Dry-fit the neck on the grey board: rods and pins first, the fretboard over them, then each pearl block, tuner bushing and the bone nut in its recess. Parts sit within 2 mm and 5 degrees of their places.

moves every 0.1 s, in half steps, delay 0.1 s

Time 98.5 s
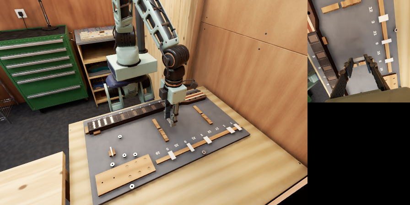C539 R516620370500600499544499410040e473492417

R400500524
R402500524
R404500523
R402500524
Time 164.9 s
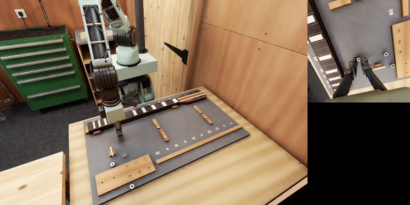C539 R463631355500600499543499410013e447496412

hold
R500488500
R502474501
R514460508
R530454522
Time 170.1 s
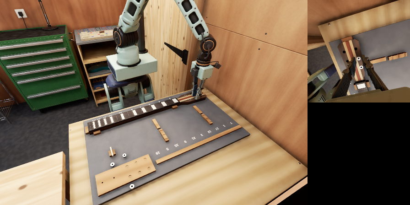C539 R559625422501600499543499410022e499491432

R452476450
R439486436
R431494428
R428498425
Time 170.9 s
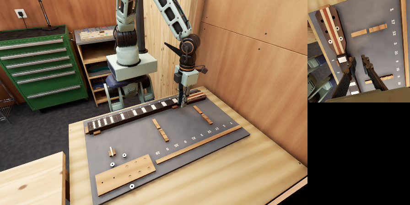C539 R533620396501600500543499410022e480487427

R428500425
R428500425
R427500424
R429500427
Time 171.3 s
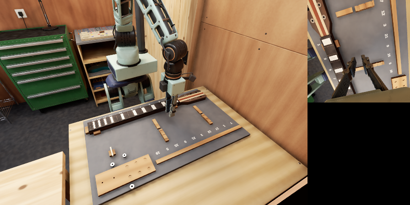C539 R517620379501600500543499410022e471488422

R428500426
R428502426
R427500424
R428500425
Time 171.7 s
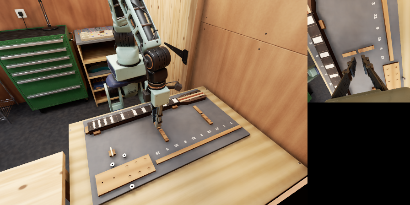C539 R501620363501600500543499410022e463491417

R430500425
R428504425
R431506428
R433510433
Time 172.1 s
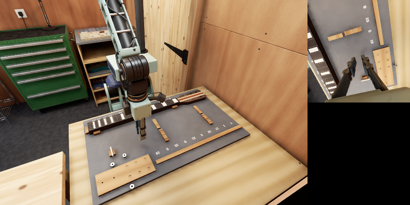C539 R486620347501600500543499410022e456497410

R446516443
R457520455
R475520472
R489518486
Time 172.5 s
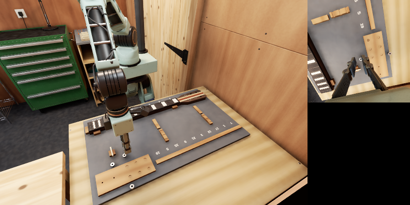C539 R473623334501600500543500410022e450504403

R497512497
hold
hold
hold
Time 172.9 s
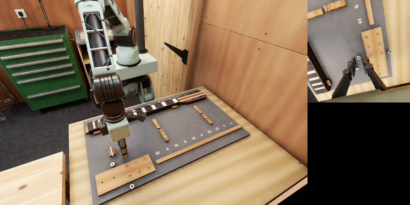C539 R472626333500600499543499410022e450506402

R500516500
R500532500
R500528500
R498512499
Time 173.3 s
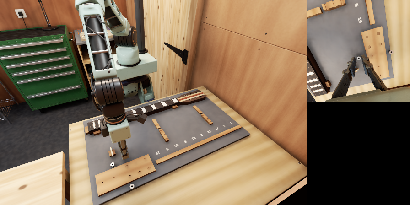C539 R472629333500600499543499410022e450507401

R500502500
hold
hold
R500500500500500500478
hold
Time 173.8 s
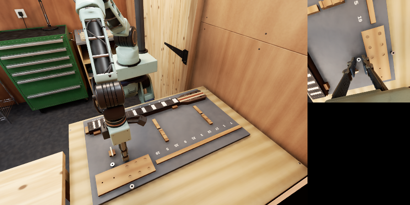C539 R472631333500600499543499410022e450508400

hold
hold
hold
hold
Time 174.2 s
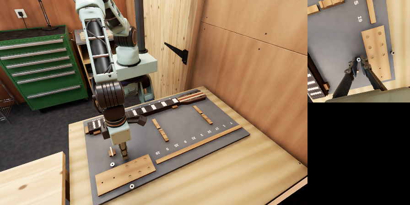C539 R472631333500600499543499410013e450508400

hold
hold
R500486500
R502472501
R510460513
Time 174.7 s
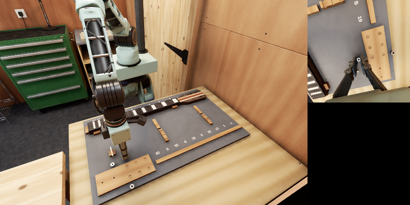C539 R472630333500600499543499410013e450508400

R522456529
R541462551
R559474570
R567486580
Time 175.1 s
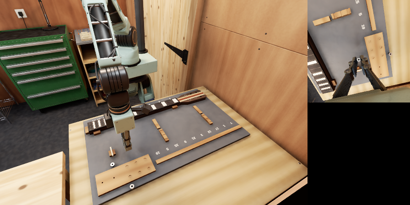C539 R477621339500600499543499410013e452500407

R570494584
R568498585
R568500585
R569500585
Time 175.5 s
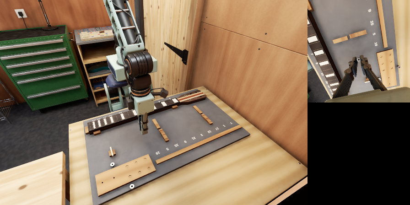C539 R491619357500600499543499410013e459492416

R569500585
R569500585
R570500584
R570500584e529488524
